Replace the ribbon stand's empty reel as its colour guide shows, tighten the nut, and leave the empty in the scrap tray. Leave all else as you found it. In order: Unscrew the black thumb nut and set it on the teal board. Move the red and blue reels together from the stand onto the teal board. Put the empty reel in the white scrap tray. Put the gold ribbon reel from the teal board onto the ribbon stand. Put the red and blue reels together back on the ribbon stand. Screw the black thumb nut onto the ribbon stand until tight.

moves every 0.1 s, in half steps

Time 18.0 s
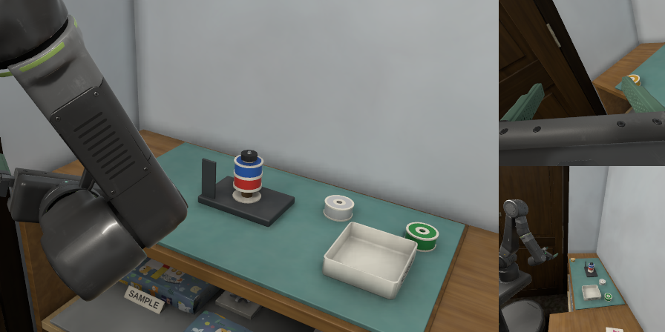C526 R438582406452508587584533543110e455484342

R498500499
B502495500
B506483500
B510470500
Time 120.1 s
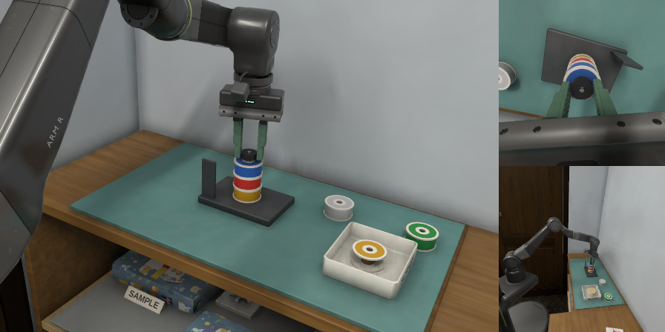C526 R506607474500600500404500528031e461513401

R499498497500608500500
R499498497500610500500
R499498497500610500500
R499498497500610500500
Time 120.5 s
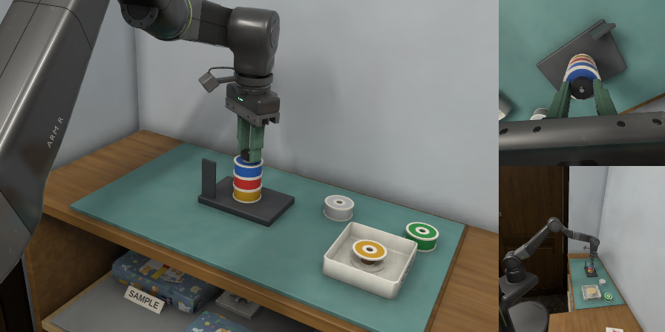C526 R506607474500600500456500590031e461513401

R499498497500610500500
R499498497500610500500
R499498497500610500500
R499498497500610500500
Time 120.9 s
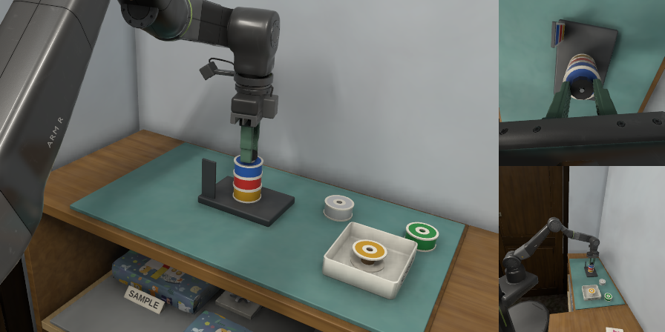C526 R506607474500600500538500593031e461513401

R499498497500610500500
R499498497500610500500
R499498497500610500500
R499498497500610500500
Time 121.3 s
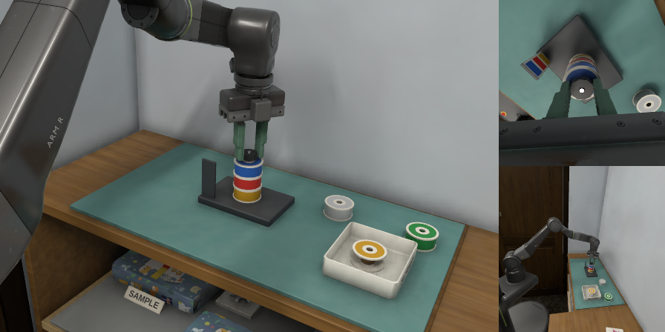C526 R506607474500600500594500534031e461513401

R499498497500602500500
R499498497500562500500
R499498497500522500500
hold
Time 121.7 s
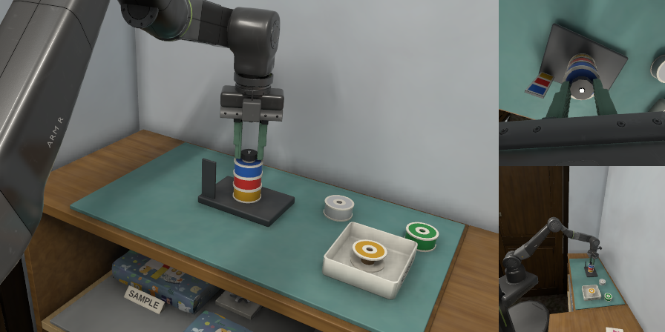C526 R506607474500600500600500496031e461513401

hold
R499498497500500500510
R499498497500500500508
hold
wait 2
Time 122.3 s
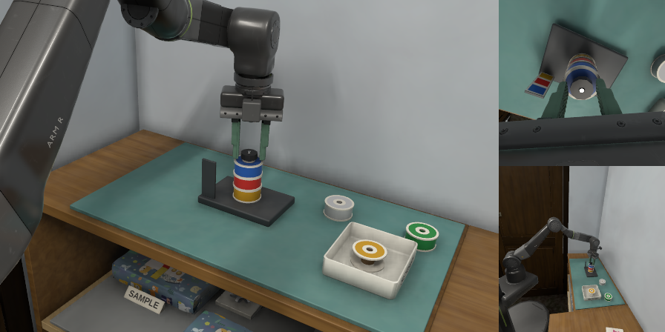C526 R506607474500600500600500496039e461513401

hold
R499498497500492500500
R499498497500452500500
R499498497500412500500
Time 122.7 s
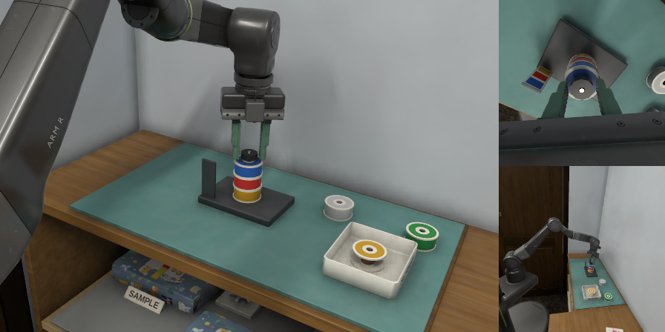C526 R506607474500600500598500521039e461513401

R499498497501394498500
R499498497500390500500
R498498499500390500500
R501498498500392500500
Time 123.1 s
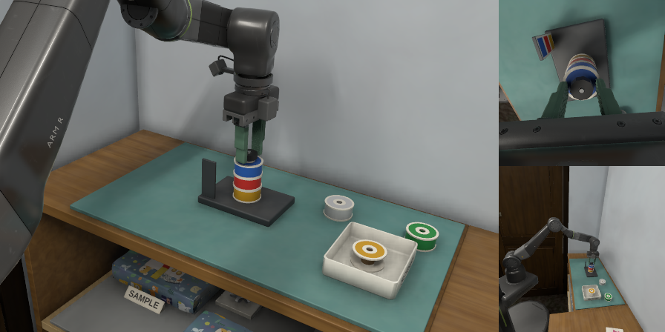C526 R506608474500600500551500586039e461513401

R499498497500390500500
R499498497500390500500
R499498497500390500500
R499498497500390500500
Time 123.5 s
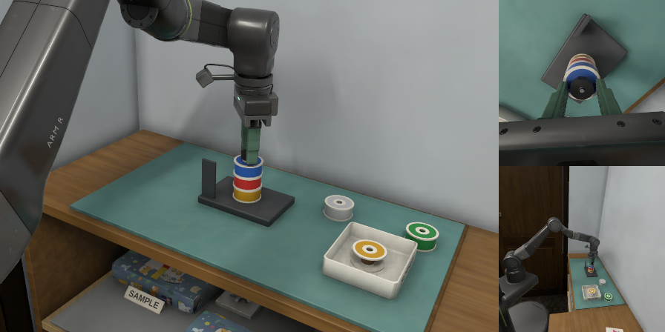C526 R506607474500600500470500595039e461513401

R499498497500390500500
R499498497500390500500
R499496497500392500500
R499496497500392500500
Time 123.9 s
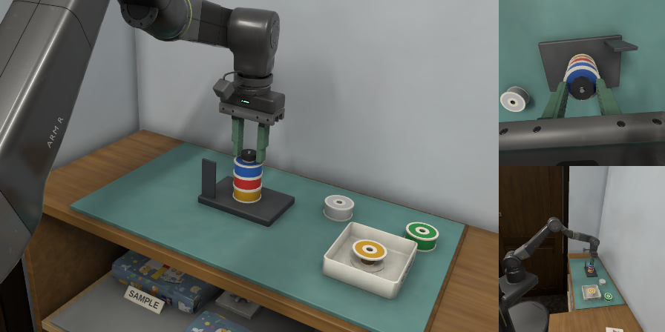C526 R506607474500600500414500551039e461513401

R499498497500390500500
R499498497500390500500
R499498497500390500500
R499498497500390500500
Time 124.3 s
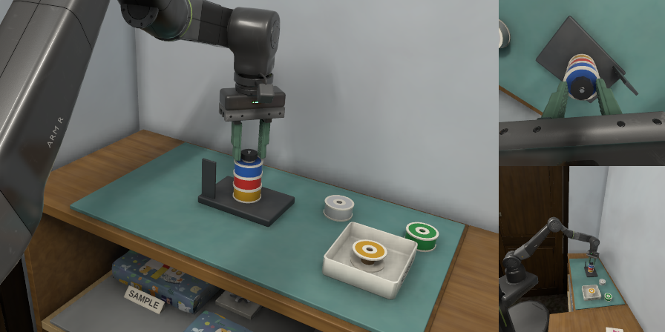C526 R506607474500600500408500460039e461513401

R498498499500390500500
R498498499500390500500
R499498497500390500500
R499498497501390498500
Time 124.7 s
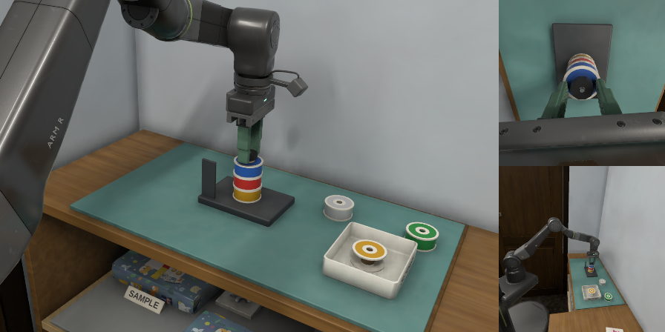C526 R506607474500600500458499409039e461513402

R499498497503392499500
R499498497500392500500
R501498498500390500500
R499498497500398500500
